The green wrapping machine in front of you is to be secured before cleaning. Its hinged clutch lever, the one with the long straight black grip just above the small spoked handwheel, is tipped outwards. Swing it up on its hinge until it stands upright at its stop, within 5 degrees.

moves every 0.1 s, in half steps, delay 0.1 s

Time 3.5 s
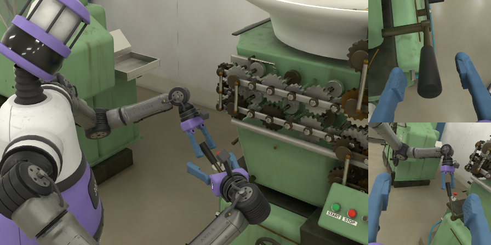C527 R515669522464507593593500537100e473702436 L519724627542583464445492417070e419704648

L506510495
hold
L500500500
hold
L500500500502500501478
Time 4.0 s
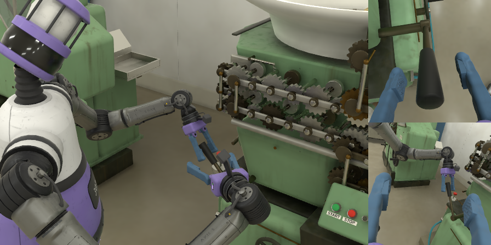C527 R515669522464507593593500537100e473702436 L520726626541583464445491417070e421705647

hold
L499498502
L497496500498500499460
L498498499498500499473
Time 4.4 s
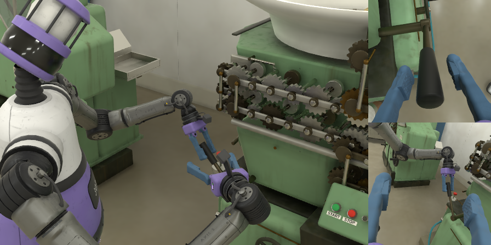C527 R515669522464507593593500537100e473702436 L519726626541584464445492417041e421705647

L500500500
hold
hold
L501496496498500499494
L505492494496496499500
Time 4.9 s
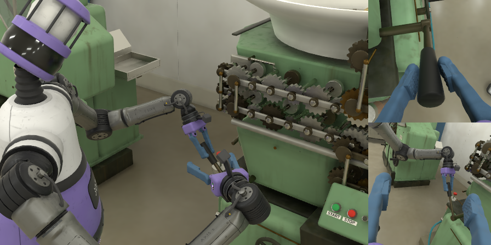C527 R515669522464507593593500537100e473702436 L520726627542584464445492417025e420705647

L511486488491492496500
L517478483487488493500
L522474479486482492500
L529472477485478489500
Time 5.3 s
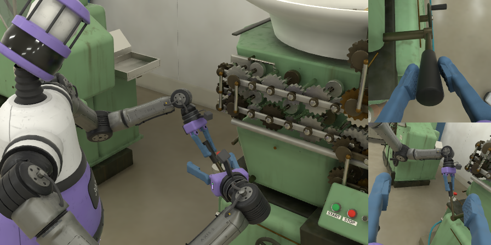C527 R515669522464507593593500537100e473702436 L522723625547580462451488414025e421706646

L533470475487474488500
L536472474490472490500e514520471
L538474471494470491500e522520466
L540476472499470492500
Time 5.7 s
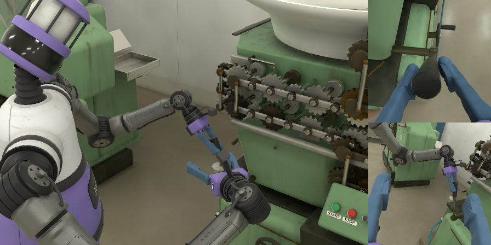C527 R515669522464507593593500537100e473702436 L528718620558574466465485408025e423709641

L543480472504472495500
L543482472508472496500
L540486475510474497500
L535488479510478497500
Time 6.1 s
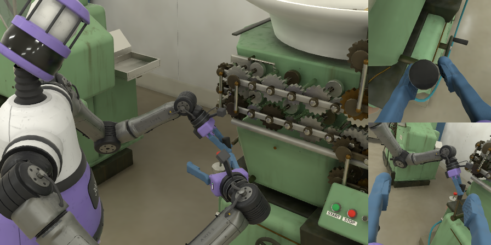C527 R515669522464507593593500537100e473702436 L537714613567573484487490401025e430711635

L530492482510482500500
L525492486509486501500
L519494491507490500500
L514494495504492498500e515492496
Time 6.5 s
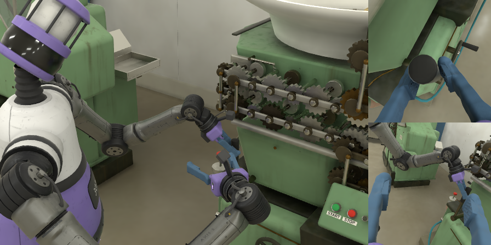C527 R515669522464507593593500537100e473702436 L543713609567574498499497400025e438711629

L511494495503494500500e513488507
L510494497503496500500e511486508
Le508490506
hold
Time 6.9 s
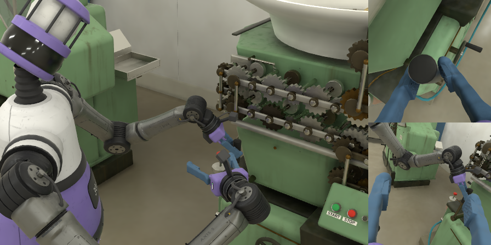C527 R515669522464507593593500537100e473702436 L544713609566575502503500400025e440709629

hold
L500500500500500500500
hold
hold
hold
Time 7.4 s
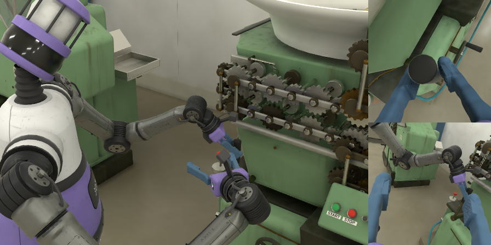C527 R515669522464507593593500537100e473702436 L544713609566575502503500400025e440709630

hold
L500500500500500500540
L500500500500500500540
L500500500500500500540
L500500500500500500540
L500500500500500500526
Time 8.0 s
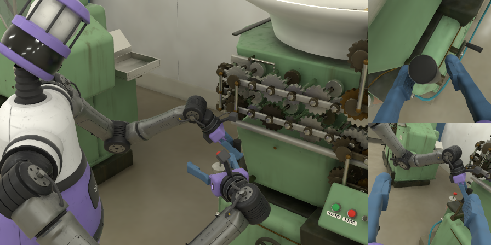C527 R515669522464507593593500537100e473702436 L544713609566575502503500400044e440709630

hold
L497494498
L488478496500500497500e498486523
L472460495e494478535
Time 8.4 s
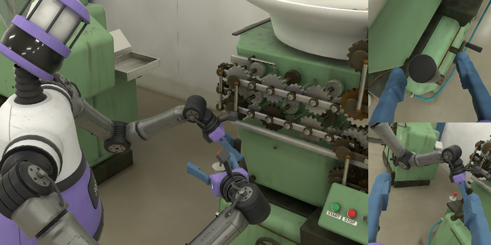C527 R515669522463507593593500537100e473702436 L543712608567575502503500400070e440709630

L453448493
L439442486
L432440481e494484525
L432444478e496466544
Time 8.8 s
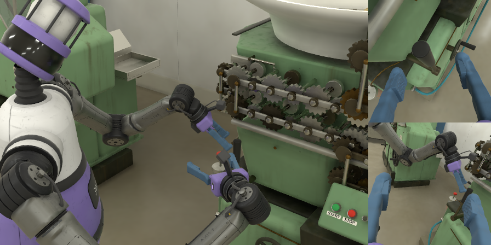C527 R515669522463507593593500537100e473702436 L534701606568574502503500400070e438705636

L439452478e498452550
L451462482e500452544
L466476485e502466528
L480488490e502484511
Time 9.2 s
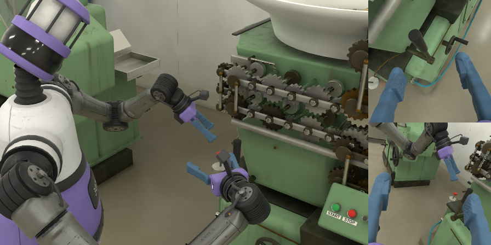C527 R515669522463507593593500537100e473702436 L520690602568574502503500400070e437697646

L492494494
L498498499
hold
hold
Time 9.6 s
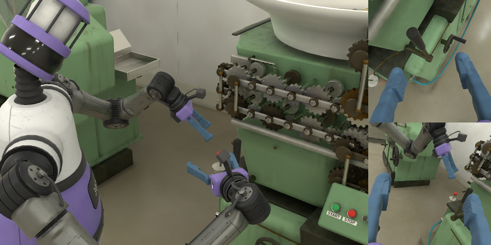C527 R515669522463507593593500537100e473702436 L518689601567574502503500400070e437695648

hold
hold
hold
hold
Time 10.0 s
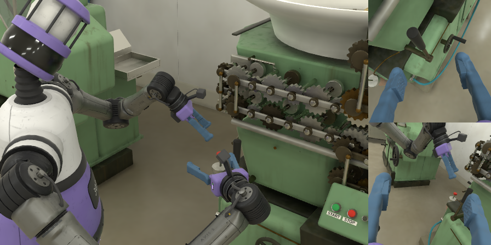C527 R515669522464507593593500537100e473702436 L518689601567574502503500400070e437695648

hold
hold
hold
hold
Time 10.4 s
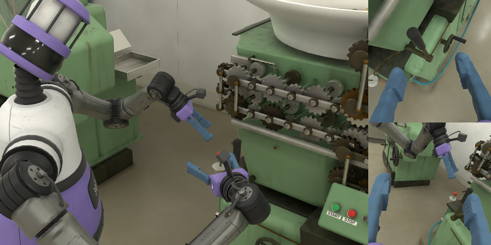C527 R515669522464507593593500537100e473702436 L518689601567574502503500400070e437695648

done
